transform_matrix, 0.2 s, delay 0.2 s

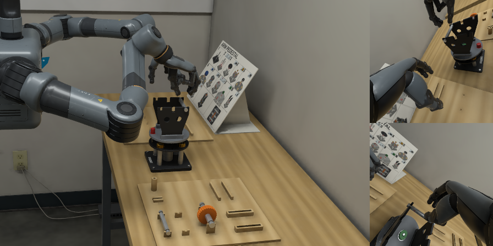R 582 -18 1124, 13 0 -99, 99 2 13, 22, tips 17 27 124, 25 66 125, 6 66 125, -13 41 59. L 557 206 1073, -1 0 -100, -78 63 1, 75, tips 17 -1 123, 28 -92 125, 6 -92 124, -13 -40 67. Base. Camera 171 -1664 1723, 23 89 -39, 97 -22 6
right matrix: -0.023 0.991 0.133 0.582 1.000 0.022 0.004 -0.018 0.001 0.134 -0.991 1.124; gripper: 0.022; thumb: 0.017 0.027 0.124; index: 0.025 0.066 0.125; middle: 0.006 0.066 0.125; ring: -0.013 0.041 0.059
left matrix: -0.629 -0.777 -0.006 0.557 -0.777 0.629 0.002 0.206 0.002 0.006 -1.000 1.073; gripper: 0.075; thumb: 0.017 -0.001 0.123; index: 0.028 -0.092 0.125; middle: 0.006 -0.092 0.124; ring: -0.013 -0.040 0.067
base: 0.000 0.000 0.000

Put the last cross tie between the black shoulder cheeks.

right matrix: -0.023 0.995 0.095 0.589 1.000 0.023 0.002 -0.060 0.000 0.095 -0.995 1.123; gripper: 0.031; thumb: 0.017 0.023 0.124; index: 0.026 0.071 0.125; middle: 0.006 0.071 0.124; ring: -0.013 0.041 0.066
left matrix: -0.629 -0.777 -0.006 0.557 -0.777 0.629 0.002 0.206 0.002 0.006 -1.000 1.074; gripper: 0.076; index: 0.027 -0.093 0.125; middle: 0.006 -0.093 0.124
